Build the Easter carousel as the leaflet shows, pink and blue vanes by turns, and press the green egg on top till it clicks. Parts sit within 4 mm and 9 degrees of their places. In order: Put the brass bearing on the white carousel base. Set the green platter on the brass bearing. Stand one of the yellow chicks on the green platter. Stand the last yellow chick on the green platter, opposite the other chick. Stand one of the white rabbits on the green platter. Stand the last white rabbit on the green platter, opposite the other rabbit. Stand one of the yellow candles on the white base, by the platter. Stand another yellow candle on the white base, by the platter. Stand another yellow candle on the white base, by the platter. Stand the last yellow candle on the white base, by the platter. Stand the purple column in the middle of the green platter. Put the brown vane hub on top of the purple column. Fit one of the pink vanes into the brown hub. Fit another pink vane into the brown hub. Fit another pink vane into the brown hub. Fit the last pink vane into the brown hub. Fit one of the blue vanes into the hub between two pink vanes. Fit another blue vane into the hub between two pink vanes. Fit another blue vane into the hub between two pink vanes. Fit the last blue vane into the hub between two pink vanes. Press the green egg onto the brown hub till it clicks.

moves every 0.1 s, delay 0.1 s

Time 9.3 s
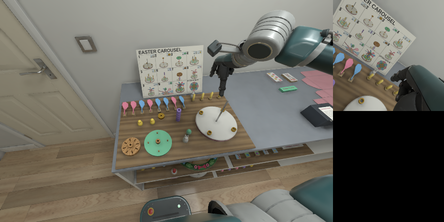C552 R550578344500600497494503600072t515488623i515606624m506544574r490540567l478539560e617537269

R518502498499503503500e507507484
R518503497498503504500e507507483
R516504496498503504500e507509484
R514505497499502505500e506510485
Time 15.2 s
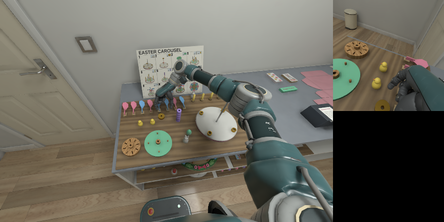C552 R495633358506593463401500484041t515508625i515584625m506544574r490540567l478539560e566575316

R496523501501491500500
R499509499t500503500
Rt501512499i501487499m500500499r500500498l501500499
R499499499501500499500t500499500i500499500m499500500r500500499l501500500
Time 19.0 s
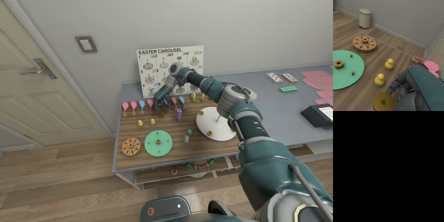C552 R498631358508593465402501478022t515520624i515570626m506544567r491540559l479539554e563575318

R542455496500514500500t501511498i501489497m500500497r499501498l500501498e552481485
R547461496499516501500t501513498i501488497e552482480
R552467496499517501500t501514498i502487497m500501498r500501498l500501499
R555471495499517500500l500501499
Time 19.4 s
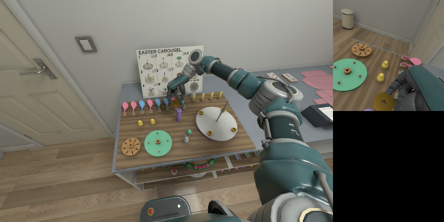C552 R516614357500593465400500500021t515521624i514569625m506544564r490541557l479541552e585567309

R556473495500518500500m500501499r500501499
R556474495500518500500r500502499
R556473495500518500500e536487466
R556473495499518500500e531486467
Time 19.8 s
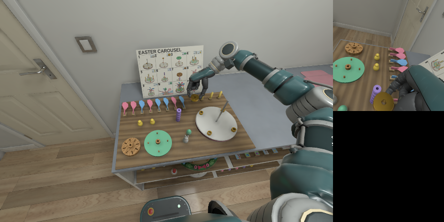C552 R537605356492593466403500523021t515521625i515569625m506545563r490542556l478541551e599564299

R556473495500518500500e528485467
R556477495500518499500
R558482495500519499500
R554491495500517500500
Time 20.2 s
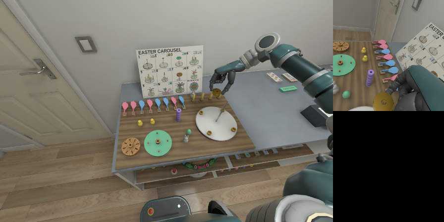C552 R563594355482594470414500551021t515521625i515569625m506545563r490543556l478541551e613557281

R540504496500513500500
R522511497500507500500
R508509498500503499500
hold
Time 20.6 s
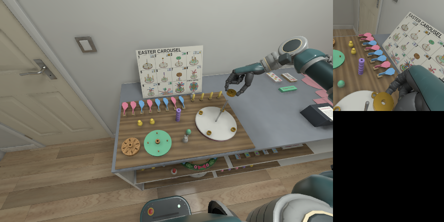C552 R575597354478593472421500562021t515521625i515569625m506545563r490543556l478541551e616557274

hold
hold
R490501486
R482502476
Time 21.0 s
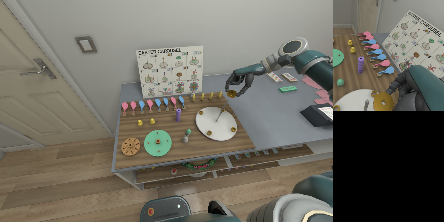C552 R575597353478594472421500562021t515521625i515569625m506545563r490543556l478541551e617557274

R485504479
R494504491
R499504499
R499501500499500501500
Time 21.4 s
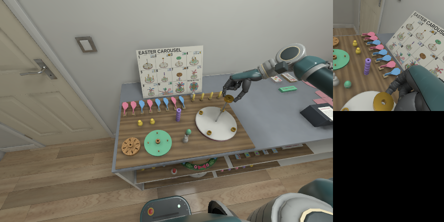C552 R570599348479594472421500562021t515521625i515569625m506545563r490543556l478541551e619557269

hold
hold
R499499498
Rt502513497
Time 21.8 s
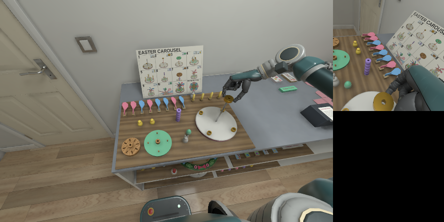C552 R570599347478593472421500562021t515521625i515569625m506545563r490543556l478541551e619557269

hold
hold
R499501499
R499503499
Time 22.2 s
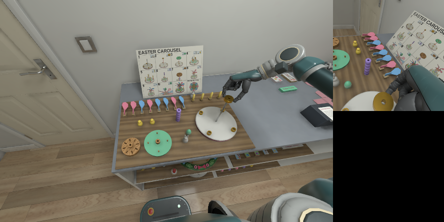C552 R570600347478593472421500562021t516521624i515569625m506545563r490543556l478541551e619557269

R499504499
R499505499
hold
R499501499
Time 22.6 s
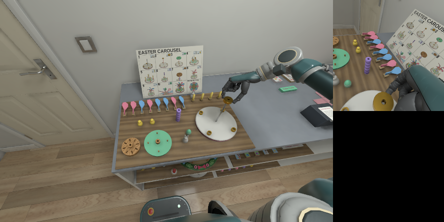C552 R570602347478593471421500562021t516521624i515569625m506545563r490543556l478541551e619557269

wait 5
R499498499
hold
hold
hold
R499512499
R499525499
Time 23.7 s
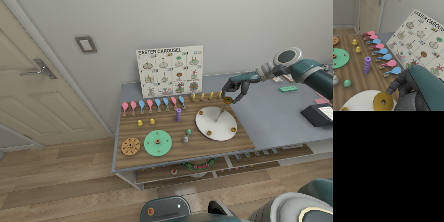C552 R570602348478593472421500562021t516521624i515569625m506545563r490543556l478541551e619558269

R499534499
R500536499
R500538499
R499537499
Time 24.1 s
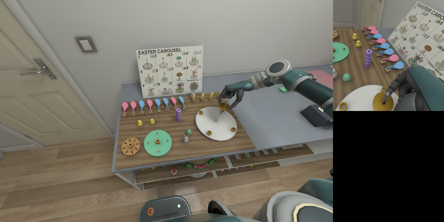C552 R570614348478593471421500562021t516521624i515569625m506545563r490543556l478541551e618560270

R499537499e496507508
R499537498501500499500e496507508
R499537498e495510509
R499535498e495512508
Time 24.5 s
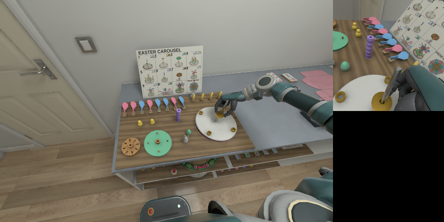C552 R571633348478593472421500562019t516522624i515568625m506545563r490543556l478541551e616564273

R499528498e495510509
R499519498t501512498i502487497
R499509498
hold
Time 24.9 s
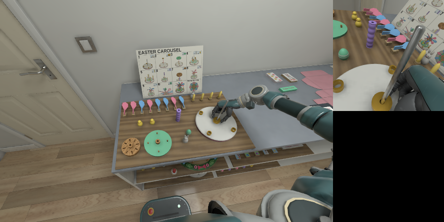C552 R571644348478593472421500562019t515522624i515568625m506545563r490543556l478541551e615567275

hold
hold
Rt501506499i501493499
Rt500499500i500499500
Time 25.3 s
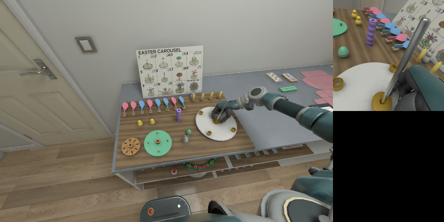C552 R571644348478594472421500562019t515522624i515568625m506545563r490543556l478541551e615567275

Ri500501500
Rt500498500i500501500
R499499499t500498500i500502500
Rt500497500i500502500
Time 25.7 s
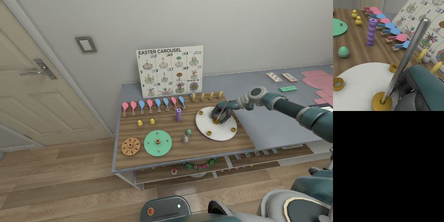C552 R571644348478593472421500562024t515520624i515571626m506545563r490543556l478541551e615567275

Rt500495500i500508500m500499504r500499504l500499502
Rt500497500i500507500m500500506l500498505
Ri500504500m500500506r500497504l500499504
Rm500500506r500499505
R500493500m500499505r500499505l500500502
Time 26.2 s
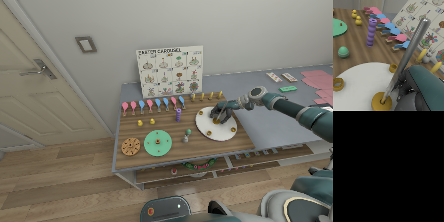C552 R571644348478593472421500562030t514516624i515578626m506545569r490540561l478540556e615567275

R502483503r500500504
R503470504500500500500m500499502
R502458502r500500501l501500502
R500447500
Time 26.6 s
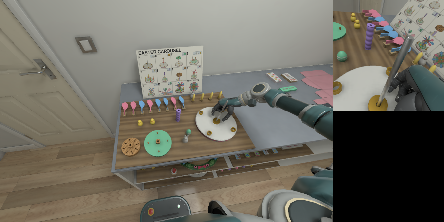C552 R572635349478593472421500562030t515516624i515578626m506543574r490540565l478540557e616564273

R498439499
R498436499l500499501
R498435499
R494437497
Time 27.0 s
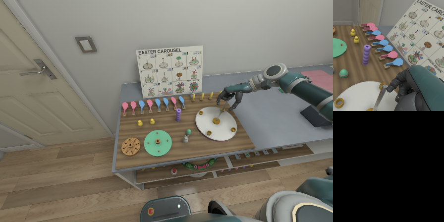C552 R572614350478594472421500562029t515516624i515578626m506543574r490540566l479539559e618560271

R486439494499500501500
R473457489e500492502
R456484483498499501500e501496500
R447509478497499502500
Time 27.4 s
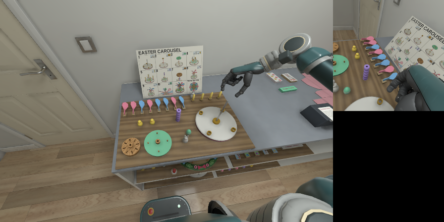C552 R564590347478593472421500562029t515516624i515578626m506543574r490540566l478539560e618556270

R446525478
R448532479498499502500
R449535479498499502500
R449534480498499502500
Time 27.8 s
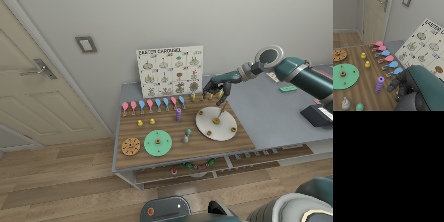C552 R545598339477592468421501561029t515516624i515578626m506543574r490540566l478539560e618557271

R449534479499500502500e493507514
R448534479499500502500
R449533479499500502500
R449534479498499501500
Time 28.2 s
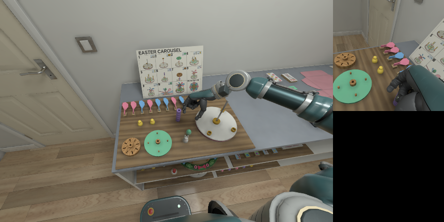C552 R521614330474590465420500560029t515516624i515578626m506543574r490540566l478539560e613563280

R449534479498500501500
R449533480499500502500e477517528
R450533479499500502500
R458531482
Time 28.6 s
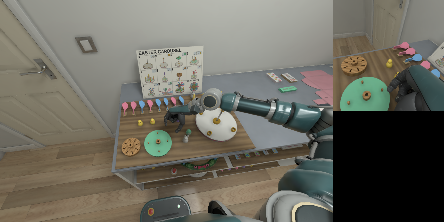C552 R500628322473589462419500559029t515516624i515578626m506543574r490540566l478539560e604570292

R471530487499500501500
R485522494
R495511497500500500500
hold
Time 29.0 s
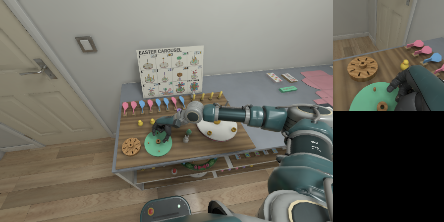C552 R490639317472588461419500559029t515516624i515578626m506543574r490540566l478539560e599576296

hold
hold
R497508499t500505500i500495500
R495516499
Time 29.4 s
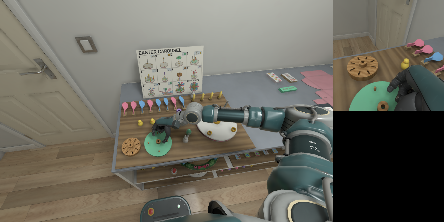C552 R490640317472588461419500559028t515517624i515576626m506543574r490540566l478539560e598576296

R496520498t500501500i500497499
R498518499t501505500i501493499m500500499r500500499l500500499
R499511499t500501500i500499500m500501500r500500501l501500500
Rt500503500i500497500r499500500
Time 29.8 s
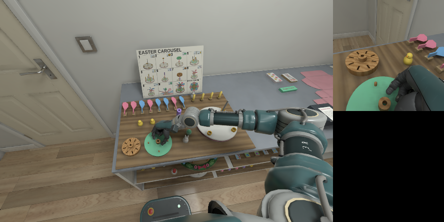C552 R489647317472588461419500559020t516521624i515570625m506543574r490540565l479539559e596580297

Rt499500500i500502500m500500501r500500501
hold
Rt499502500i500498500
Rt499505500i499496500
hold
Rt499505500i500496500
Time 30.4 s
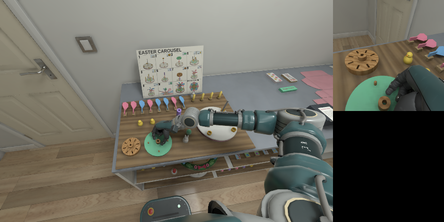C552 R489647318472588461419500559018t516523625i515569625m506543574r490540566l479539560e596580297

Rt499505500i500495500
Rt499505500
Rt499506500i500495500
Rt499506499i500495500
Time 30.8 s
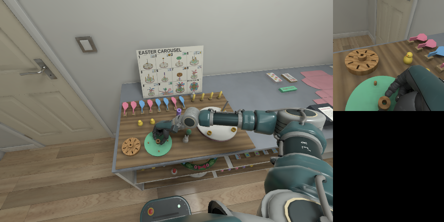C552 R489647318472588461419500559012t516527625i515565625m507543574r490540566l479539560e596580297

Rt499503499i500499500
Rt500507498i501495498m500500499r500500499
R499501498t500512497i502491497m500500497r500500497l500500498
Rt500516496i502488496
R499499498m500500497r500500497l501500497
R499491498m500500497r500500497
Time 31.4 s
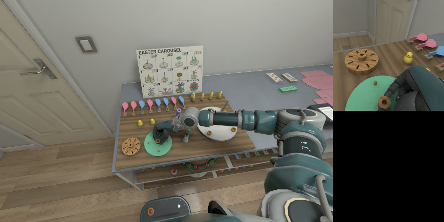C552 R489647318472588461419500559010t516528625i516562625m507543572r490540564l479539558e596580297

R500480499t500512497i501490497m500500497l501501497
R509469502t500502499i500498500m500500497r500500497e512481495
R520463506t500499500i500501501m500500497l500500498
R532463511t499494503i499507503m499500506r499500505l499499505
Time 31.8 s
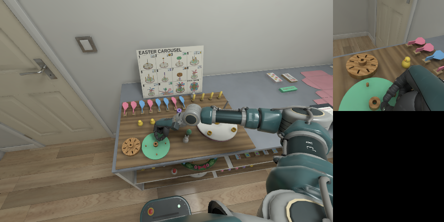C552 R492638318472588461419500559000t516539622i517554623m507544568r491540560l480540554e601574294

R525476508500500500500t499498502i499502502
Rt500501502
Rt500505500i500496500
R498500499t500505500i500496500
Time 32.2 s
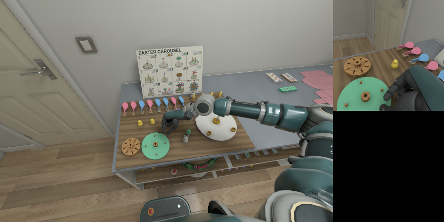C552 R500630321472588461419500559000t515537625i516557625m506544574r490540566l478539560e605570291

R498500497t500496500i500504500
R492501493t500488500i499510500
R482505488t500483500i499516500
R472511482t500487500i499513500
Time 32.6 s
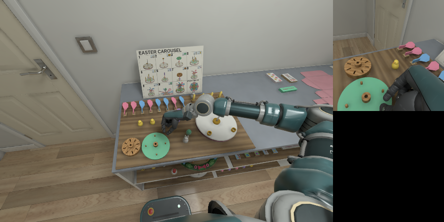C552 R499630320472588461419500559002t515535625i516559625m506544574r490540566l478539560e605571291

R468516479
R476519483t500497500
R487518490
R495512495
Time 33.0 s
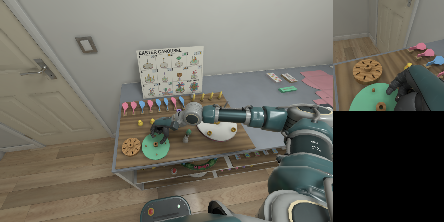C552 R488637313472588461419500559021t515522625i515572625m506544574r490540566l478539560e598577296

hold
hold
R499501499
R498508500
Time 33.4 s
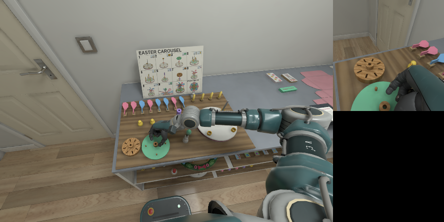C552 R487639313472588461419500559021t515522625i515572625m506544574r490540566l478539560e597578297

R496516502
R496519501
R498517500
R499510499
